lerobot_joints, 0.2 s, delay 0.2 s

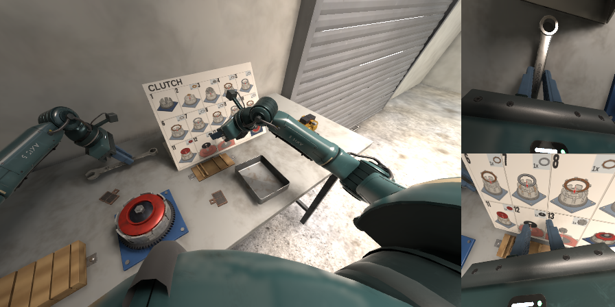R joints 43 39 -38 105 -125 63 3, 572 -139 105, 59 48 -65, 64 -77 1, 30. L joints 67 28 -57 57 -98 81 -56, 619 183 38, 10 -41 -91, -97 -23 0, 19. Torso joints 382. Base. Head -19 44. Camera 107 -27 464, 68 -24 -69, -33 -94 0
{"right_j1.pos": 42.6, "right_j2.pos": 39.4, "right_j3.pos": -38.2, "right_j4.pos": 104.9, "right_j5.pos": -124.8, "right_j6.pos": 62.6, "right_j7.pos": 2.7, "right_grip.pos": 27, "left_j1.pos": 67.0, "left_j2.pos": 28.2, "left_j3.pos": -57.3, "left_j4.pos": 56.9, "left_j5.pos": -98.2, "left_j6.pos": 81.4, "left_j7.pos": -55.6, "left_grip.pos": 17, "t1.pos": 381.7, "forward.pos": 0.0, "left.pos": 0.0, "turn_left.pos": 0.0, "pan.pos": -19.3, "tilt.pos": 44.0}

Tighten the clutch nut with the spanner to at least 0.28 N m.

{"right_j1.pos": 42.5, "right_j2.pos": 39.5, "right_j3.pos": -38.2, "right_j4.pos": 104.8, "right_j5.pos": -124.8, "right_j6.pos": 62.6, "right_j7.pos": 2.7, "right_grip.pos": 27, "left_j1.pos": 63.9, "left_j2.pos": 39.0, "left_j3.pos": -55.9, "left_j4.pos": 86.8, "left_j5.pos": -97.9, "left_j6.pos": 83.9, "left_j7.pos": -32.4, "left_grip.pos": 0, "t1.pos": 382.0, "forward.pos": -0.2, "left.pos": -0.3, "turn_left.pos": 0.0, "pan.pos": -19.2, "tilt.pos": 43.9}
